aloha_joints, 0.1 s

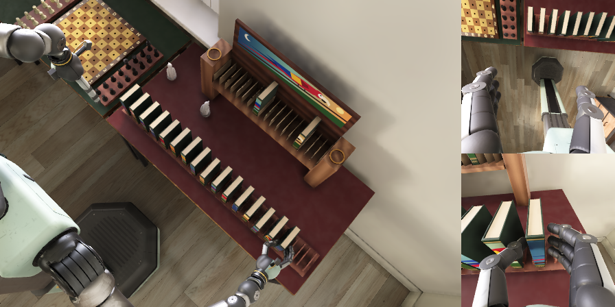R joints -20 50 20 78 -23 8 135, 548 -645 122, 91 0 -42, 0 -100 0, 31, tips 0 -25 144, 23 24 147, 0 24 147, -23 24 146. L joints 153 34 -123 114 -77 49 -110, 435 189 507, 0 0 -100, 0 -100 0, 126, tips 0 76 145, 23 -74 147, 0 -74 147, -23 -74 147. Torso joints 819. Base. Camera 302 -487 1552, 26 16 -95, 67 -74 6
[2.676, 0.585, -2.143, 1.987, -1.352, 0.849, -1.914, 1.00, 0.000, 0.076, 0.145, 0.023, -0.074, 0.147, 0.000, -0.074, 0.147, -0.023, -0.074, 0.147, -0.345, 0.872, 0.347, 1.364, -0.410, 0.133, 2.361, 0.25, 0.000, -0.025, 0.144, 0.023, 0.024, 0.147, 0.000, 0.024, 0.147, -0.023, 0.024, 0.146, 0.819, 0.000, 0.000, 0.000]

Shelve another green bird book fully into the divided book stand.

[2.678, 0.587, -2.142, 1.990, -1.353, 0.849, -1.912, 1.00, 0.000, 0.076, 0.145, 0.023, -0.074, 0.147, 0.000, -0.074, 0.147, -0.023, -0.074, 0.147, -0.332, 0.874, 0.339, 1.358, -0.411, 0.129, 2.360, 0.25, 0.000, -0.026, 0.144, 0.023, 0.024, 0.146, 0.000, 0.023, 0.147, -0.023, 0.023, 0.146, 0.819, 0.000, 0.000, 0.000]
